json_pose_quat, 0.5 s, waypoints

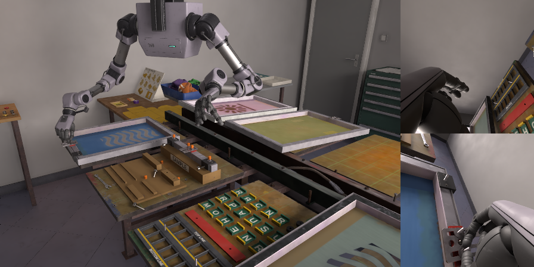R 379 -403 39, 0 -1 -100, 95 31 0, 0, tips 14 35 109, 21 54 110, 5 44 71, -11 40 63, -27 38 57. L 427 413 282, 42 53 -74, -90 36 -26, 96, tips 15 12 123, 26 -105 124, 5 -106 125, -16 -106 122, -40 -102 103. Base. Camera 1434 855 668, -84 -40 -36, -43 90 0
{"right": {"position": [0.379, -0.403, 0.039], "rotation": [0.002, 0.586, 0.811, -0.003], "gripper": 0.000, "thumb": [0.014, 0.035, 0.109], "index": [0.021, 0.054, 0.110], "middle": [0.005, 0.044, 0.071], "ring": [-0.011, 0.040, 0.063], "little": [-0.027, 0.038, 0.057]}, "left": {"position": [0.427, 0.413, 0.282], "rotation": [0.351, -0.558, 0.746, 0.091], "gripper": 0.096, "thumb": [0.015, 0.012, 0.123], "index": [0.026, -0.105, 0.124], "middle": [0.005, -0.106, 0.125], "ring": [-0.016, -0.106, 0.122], "little": [-0.040, -0.102, 0.103]}, "base": [0.000, 0.000, 0.000]}

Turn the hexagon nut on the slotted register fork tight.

{"right": {"position": [0.379, -0.404, 0.038], "rotation": [0.001, 0.648, 0.761, -0.003], "thumb": [0.017, 0.047, 0.103], "index": [0.020, 0.044, 0.104], "middle": [0.005, 0.044, 0.070], "ring": [-0.011, 0.041, 0.061], "little": [-0.027, 0.039, 0.056]}}
